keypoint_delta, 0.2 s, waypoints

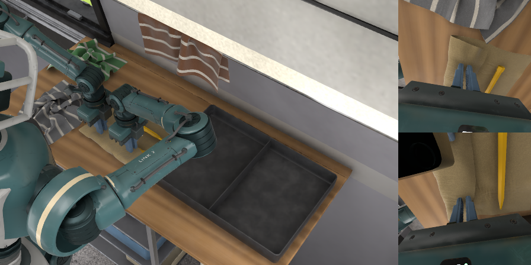R -196 1262 975, 0 100 0, 61 0 79, 8. L -291 1262 1044, 1 100 1, 61 -1 80, 8. Base. Camera 1290, 0 78 63, 100 0 0

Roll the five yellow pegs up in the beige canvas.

R499502497496500496502500504 L495501495502501504497501496 B500500500
